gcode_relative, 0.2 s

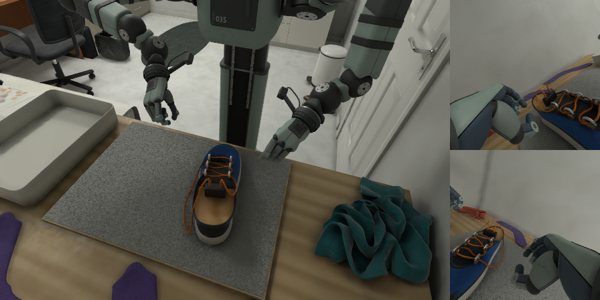R 492 -45 164, 22 50 -84, 97 0 26, 10, tips 15 24 91, 15 55 92, 5 36 62, -9 33 56. L 529 195 156, 33 -47 -82, -90 11 -43, 7, tips 15 -26 91, 15 -54 92, 6 -37 62, -8 -34 55. Base. Camera 939 224 582, -68 -19 -71, -30 95 3

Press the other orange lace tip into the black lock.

M2
